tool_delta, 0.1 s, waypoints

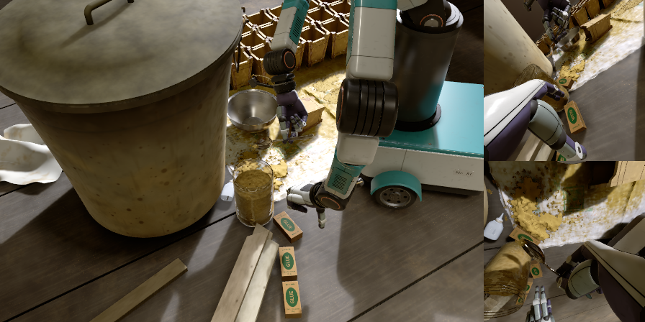R 84 1013 1046, -8 37 -92, 43 85 30, 0, tips 15 41 121, 24 53 121, 6 55 123, -8 29 64, -17 31 56. L 126 1087 840, 0 100 0, 61 0 -80, 93, tips 15 10 122, 24 -103 119, 7 -105 122, -9 -31 78, -18 -32 70. Camera 1204, -3 72 69, 100 4 0

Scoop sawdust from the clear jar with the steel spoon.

R553615507467515475500t502510496i499495498m500496498r500500499l501500501 L500500500500499499500t500500500i500499500m500500500r500500499l500500500
